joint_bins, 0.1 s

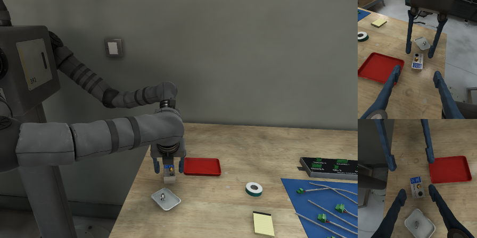R joints 68 50 -78 83 -100 80 -85, 580 -231 60, 2 49 -87, 100 -3 0, 66. L joints 43 -2 -33 72 -153 99 -82, 580 -138 73, 0 -71 -71, -100 0 0, 95. Camera 573 -866 528, 6 91 -41, 100 -6 0

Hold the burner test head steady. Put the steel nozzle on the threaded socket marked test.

128 133 128 140 115 123 167 125 128 128 128 128 128 128 128 196
